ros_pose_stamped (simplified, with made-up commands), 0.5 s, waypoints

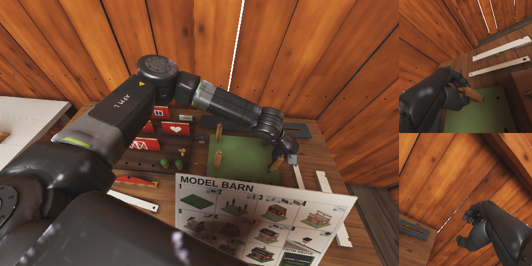R 409 -371 1290, 49 9 -87, 85 15 50, 40, tips 15 20 124, 21 74 125, 4 74 125, -12 75 122, -27 77 109. L 425 -134 929, -3 -3 -100, -59 81 0, 12, tips 10 -37 124, 23 -65 125, 3 -63 122, -10 -40 66, -21 -39 59. Base. Head 22 51. Camera 67 26 1427, 57 24 -79, 38 -93 -1
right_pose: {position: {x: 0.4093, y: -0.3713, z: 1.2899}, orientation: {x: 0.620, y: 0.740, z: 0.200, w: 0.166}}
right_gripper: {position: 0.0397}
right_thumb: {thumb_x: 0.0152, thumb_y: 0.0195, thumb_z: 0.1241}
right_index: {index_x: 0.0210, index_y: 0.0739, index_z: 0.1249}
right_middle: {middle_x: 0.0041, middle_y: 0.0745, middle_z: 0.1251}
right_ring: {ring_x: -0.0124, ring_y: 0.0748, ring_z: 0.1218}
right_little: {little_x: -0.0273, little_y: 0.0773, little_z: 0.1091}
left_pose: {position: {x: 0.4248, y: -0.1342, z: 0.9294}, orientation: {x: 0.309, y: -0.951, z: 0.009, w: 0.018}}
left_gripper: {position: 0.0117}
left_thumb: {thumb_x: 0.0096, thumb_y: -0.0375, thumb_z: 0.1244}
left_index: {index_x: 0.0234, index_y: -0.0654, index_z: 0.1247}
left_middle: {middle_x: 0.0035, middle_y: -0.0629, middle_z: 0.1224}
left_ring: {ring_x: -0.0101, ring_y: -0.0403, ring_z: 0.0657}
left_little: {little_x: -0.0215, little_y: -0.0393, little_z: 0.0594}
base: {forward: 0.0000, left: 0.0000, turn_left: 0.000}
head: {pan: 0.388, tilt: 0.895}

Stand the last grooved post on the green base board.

right_pose: {position: {x: 0.4094, y: -0.3712, z: 1.2901}, orientation: {x: 0.620, y: 0.740, z: 0.200, w: 0.166}}
right_thumb: {thumb_x: 0.0152, thumb_y: 0.0196, thumb_z: 0.1241}
right_index: {index_x: 0.0209, index_y: 0.0733, index_z: 0.1251}
right_middle: {middle_x: 0.0041, middle_y: 0.0746, middle_z: 0.1252}
right_ring: {ring_x: -0.0124, ring_y: 0.0745, ring_z: 0.1217}
right_little: {little_x: -0.0273, little_y: 0.0772, little_z: 0.1091}
left_pose: {position: {x: 0.4243, y: -0.1348, z: 0.9228}, orientation: {x: 0.341, y: -0.940, z: 0.010, w: 0.023}}
left_gripper: {position: 0.0000}
left_thumb: {thumb_x: 0.0129, thumb_y: -0.0499, thumb_z: 0.1196}
left_index: {index_x: 0.0216, index_y: -0.0579, index_z: 0.1226}
left_middle: {middle_x: 0.0037, middle_y: -0.0593, middle_z: 0.1210}
left_ring: {ring_x: -0.0101, ring_y: -0.0403, ring_z: 0.0658}
left_little: {little_x: -0.0209, little_y: -0.0395, little_z: 0.0592}
head: {pan: 0.387, tilt: 0.893}
